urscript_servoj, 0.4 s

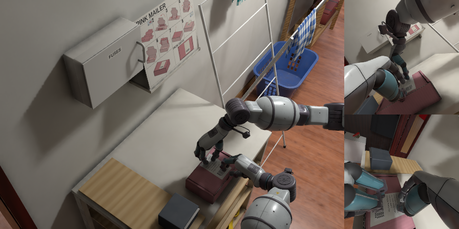R joints 48 27 -46 97 52 -68 -5, 658 1 868, -8 4 -100, 62 79 -2, 12, tips 21 42 153, 30 74 155, 6 74 155. L joints 54 37 -91 122 -33 -85 94, 557 5 879, 59 -2 -81, -81 0 -59, 15, tips 21 -40 154, 30 -75 155, 5 -76 155. Torso joints 543. Base. Camera 249 825 2094, 41 -55 -73, -80 -60 0
servoj([0.8399, 0.4672, -0.8034, 1.6975, 0.9054, -1.1889, -0.0912]) # right
rq_move(229) # right
set_thumb([0.021, 0.042, 0.153]) # right
set_index([0.030, 0.074, 0.155]) # right
set_middle([0.006, 0.074, 0.155]) # right
servoj([0.9364, 0.6393, -1.5846, 2.1212, -0.5716, -1.4828, 1.6417]) # left
rq_move(223) # left
set_thumb([0.021, -0.040, 0.154]) # left
set_index([0.030, -0.075, 0.155]) # left
set_middle([0.005, -0.076, 0.155]) # left
set_torso([0.543])
set_base([0.000, 0.000, 0.0000])

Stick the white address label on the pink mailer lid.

servoj([0.8402, 0.4591, -0.8079, 1.6679, 0.9214, -1.1891, -0.1053]) # right
rq_move(204) # right
set_thumb([0.021, 0.043, 0.153]) # right
set_middle([0.005, 0.097, 0.163]) # right
servoj([0.9336, 0.6894, -1.5915, 2.1451, -0.5798, -1.4782, 1.6445]) # left
set_index([0.030, -0.076, 0.154]) # left
set_middle([0.005, -0.076, 0.154]) # left
set_torso([0.541])
set_base([0.000, 0.000, -0.0001])
